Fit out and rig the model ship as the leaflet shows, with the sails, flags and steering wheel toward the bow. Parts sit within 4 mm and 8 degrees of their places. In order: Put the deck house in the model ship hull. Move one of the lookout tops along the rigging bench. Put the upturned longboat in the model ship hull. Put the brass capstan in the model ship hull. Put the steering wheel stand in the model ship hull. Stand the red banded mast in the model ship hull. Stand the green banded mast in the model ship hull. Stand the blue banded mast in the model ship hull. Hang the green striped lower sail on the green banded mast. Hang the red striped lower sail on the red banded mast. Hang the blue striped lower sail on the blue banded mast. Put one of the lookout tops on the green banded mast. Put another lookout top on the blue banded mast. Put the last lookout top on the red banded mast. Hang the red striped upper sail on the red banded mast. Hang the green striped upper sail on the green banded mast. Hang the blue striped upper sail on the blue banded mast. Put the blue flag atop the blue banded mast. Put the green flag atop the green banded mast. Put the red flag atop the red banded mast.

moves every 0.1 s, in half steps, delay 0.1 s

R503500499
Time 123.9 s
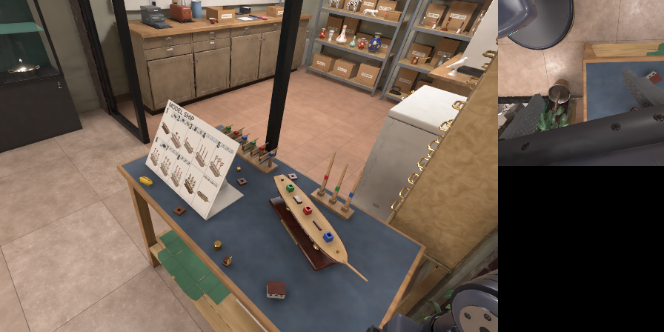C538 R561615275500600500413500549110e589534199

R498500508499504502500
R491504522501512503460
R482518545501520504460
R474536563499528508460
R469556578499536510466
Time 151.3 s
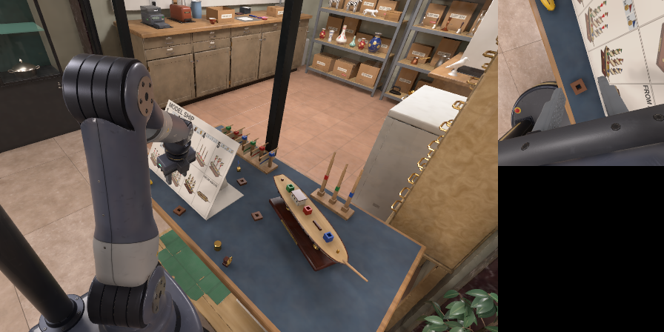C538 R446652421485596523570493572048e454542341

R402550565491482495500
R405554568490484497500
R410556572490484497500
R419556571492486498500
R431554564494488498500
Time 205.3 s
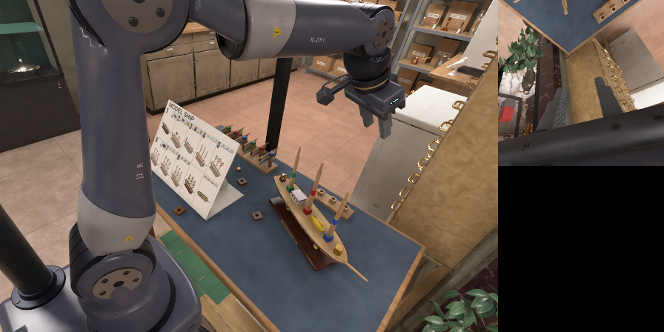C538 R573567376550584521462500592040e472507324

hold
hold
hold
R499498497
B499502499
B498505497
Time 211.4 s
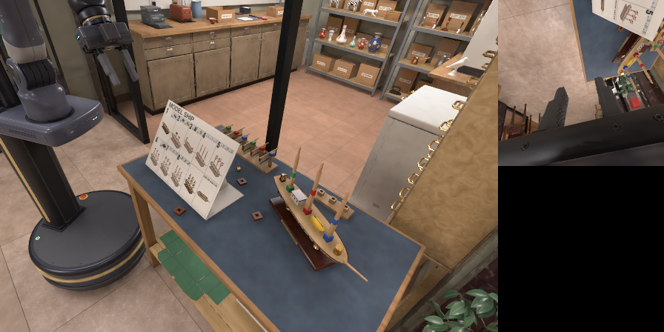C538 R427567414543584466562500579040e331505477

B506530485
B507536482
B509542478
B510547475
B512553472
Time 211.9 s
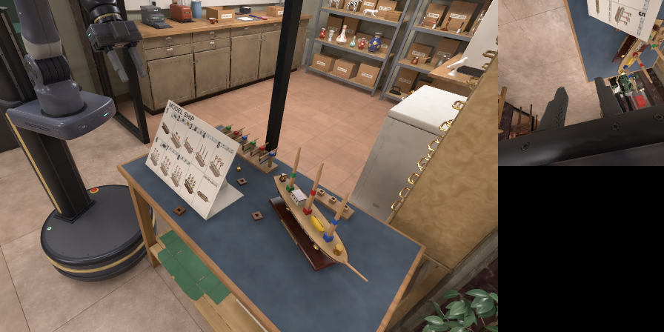C538 R430567422541584464566500575040e338506490

B513558470
B513561468
B514564467
B515567465
B515568464
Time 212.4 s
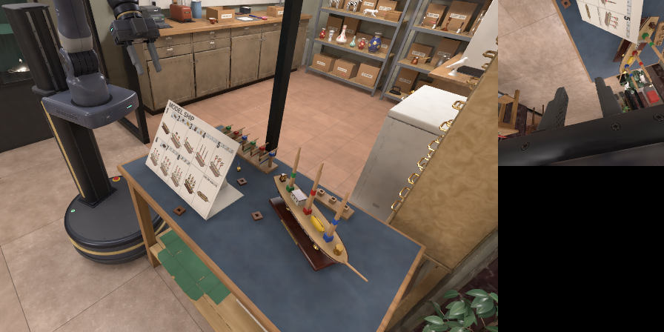C538 R436567435536584459575500567040e354506514

B515570463
B516571463
B516569465
B515568465
B515565466
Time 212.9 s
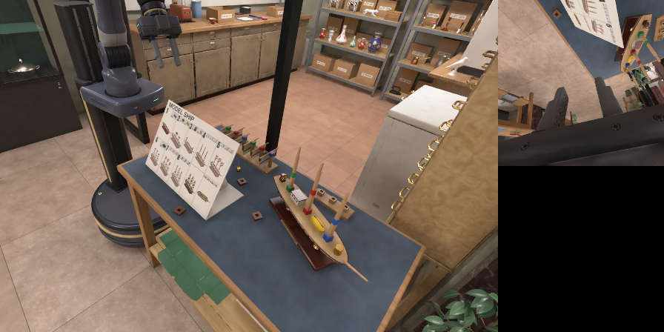C538 R447567451530584455583500556040e376505540

B514562467
B513558470
B512554471
B510548475
B509543477
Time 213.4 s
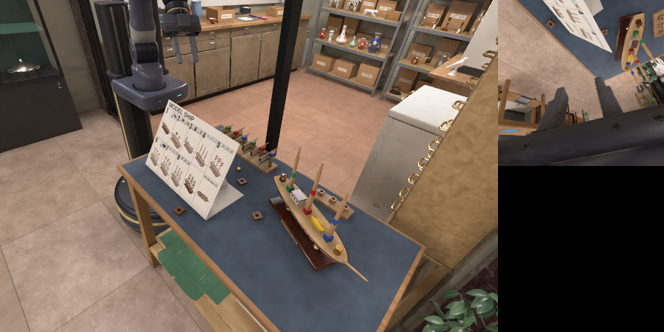C538 R458567463525584451589500545040e397506559

B508537481
B506530484
B504523488
B503516492
B502508496
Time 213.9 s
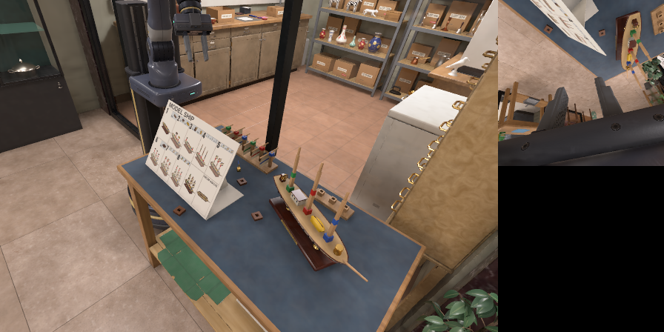C538 R464567469521584450592500539040e410506570

hold
hold
hold
hold
R510508507505498504500
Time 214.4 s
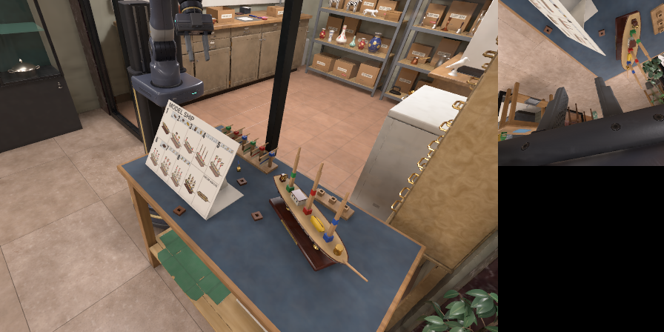C538 R464567469521584450592500538040e412506570

R524522516510496509500
R538544525514494515500
R549566532519492519500
R557586537523490520500
R563596541525490521500
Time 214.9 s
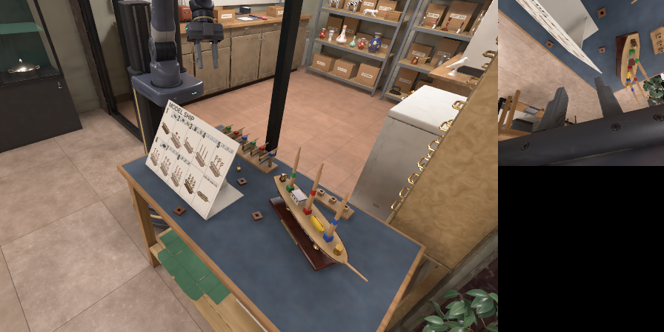C538 R472576474514590460590505543040e418508565

R560600542527488521500
R558600542527488519500
R559600540526488517500
R559600540526488517500
R557600539526490517500
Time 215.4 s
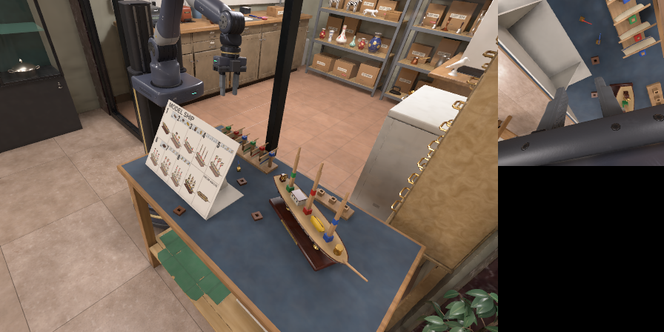C538 R489603485499599483584510554040e436519552

R557602539526490517500
R555602538527488515500
R554602540527488513500
R553600538525490512500
R549600537526490510500
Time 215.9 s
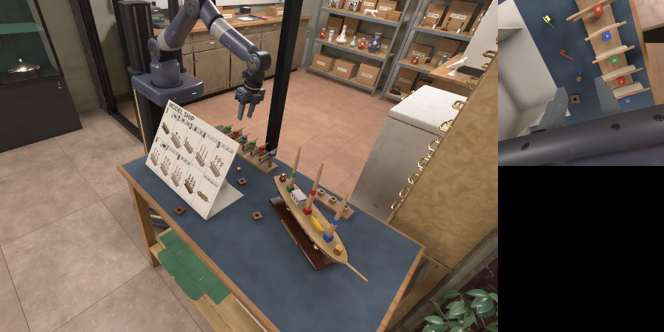C538 R505631495484598508576508565040e457541541

R544594533524492510500
R536582526518492508500
R524560518513494504500
R512538510508498501500
R503518505
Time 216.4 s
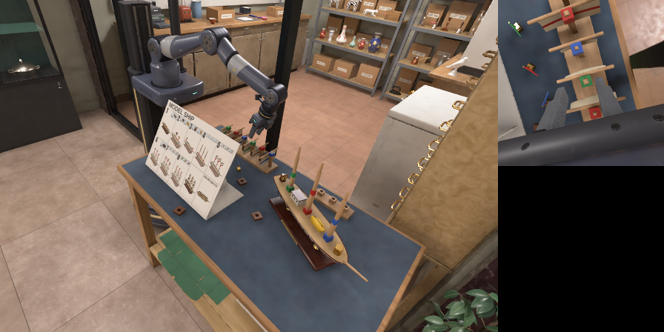C538 R517654503473593525570501571040e470570536

R499506502500500500500
hold
R498498499
hold
hold
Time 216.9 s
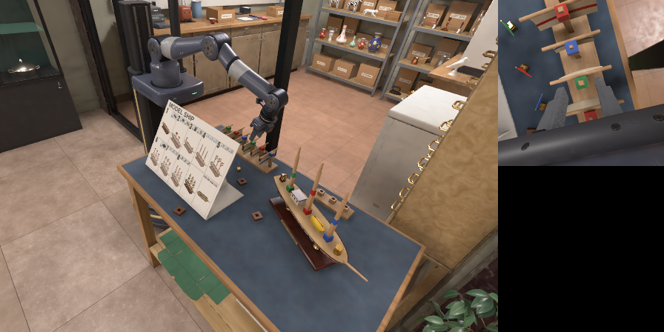C538 R517657503473593526570500571040e471573536

hold
R496496499
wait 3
R496518505
R496536507
R496538505
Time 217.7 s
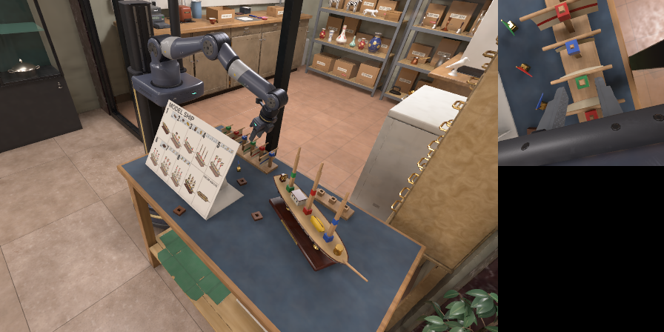C538 R517658503473593526570500571040e471573536

R497530501
R497514501
R497504501
hold
R497498501500500500460
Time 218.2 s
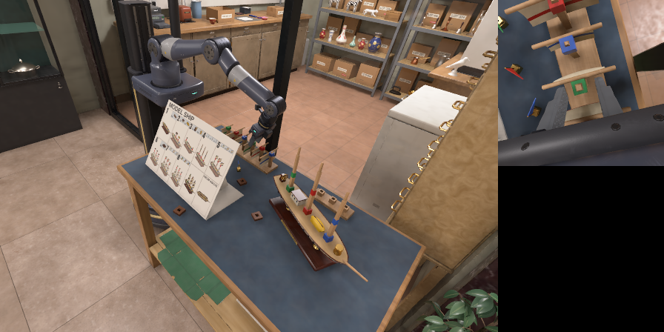C538 R517665504473593526570500571040e472577535

hold
hold
hold
hold
hold
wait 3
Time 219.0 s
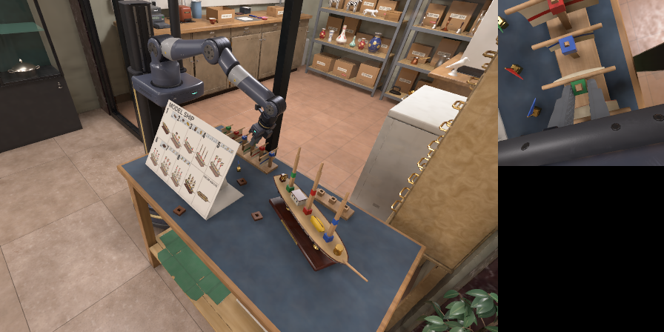C538 R517665504473593526570500571018e472577535

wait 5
R499500502
hold
hold
R499480502
R497458501
R489434494499494497500
R476422488499486497500
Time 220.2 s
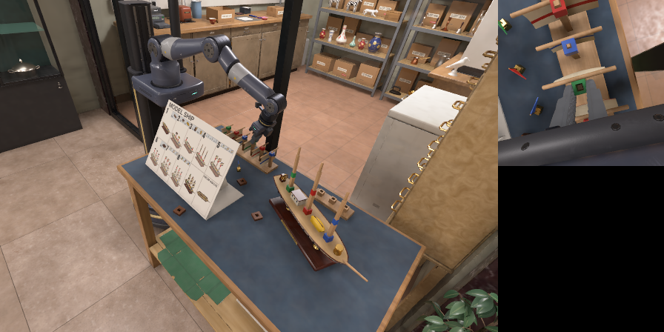C538 R517661504473593526570500571017e471574536

R457410478499474496500
R441402469499462496500
R432396464497456497500
R427396464496454499500
R426398462498452499500
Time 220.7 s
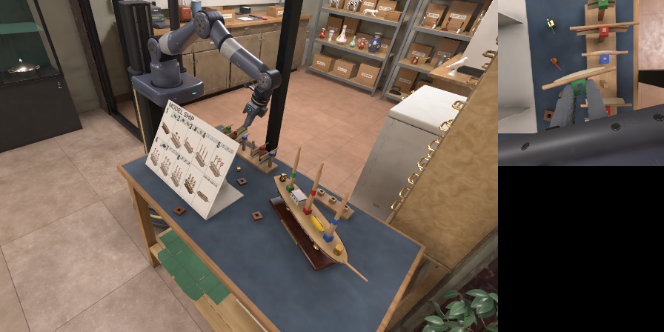C538 R505637498471594517548499588017e462551538

R424400461497450501500
R422400461497450501500
R420402460499450504500
R417408457500448506500
R419416458499448508500
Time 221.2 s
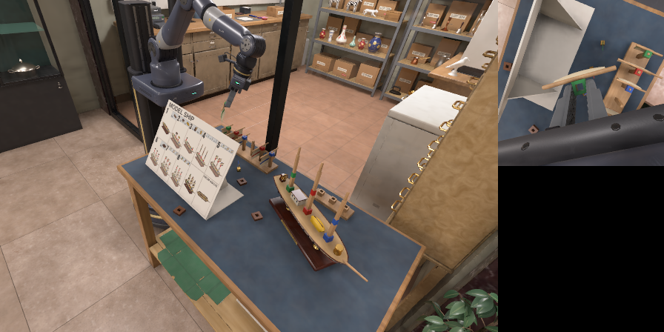C538 R484610487467594500504501600017e447531544

R424430461499450508500
R433452468499458508500
R452484479500470506500
R473510487501482504500
R489514494
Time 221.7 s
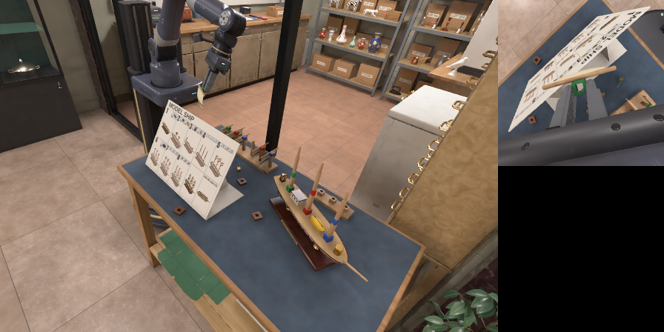C538 R466595478463592485463500593017e436521548

hold
R497498501498500499500
hold
hold
hold
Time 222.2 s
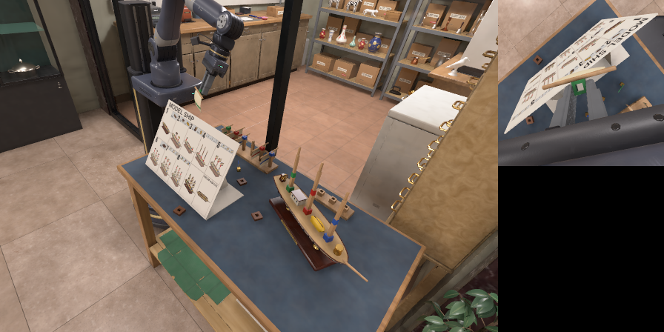C538 R465597477463591484460500592017e435521548

B499497502
B497493506
B495488511
B493483516
B491478520
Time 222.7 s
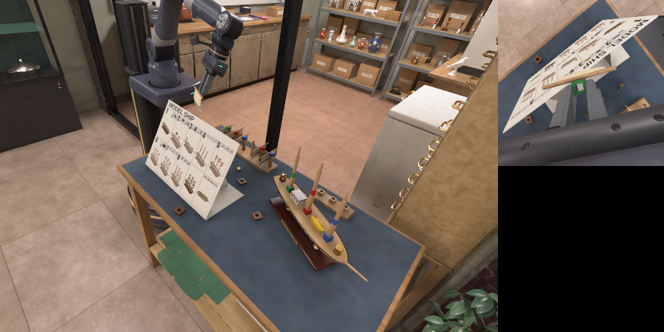C538 R464597477463591483458500591017e433521548

B489473524
B487468528
B485464532
B484460536
B483456540
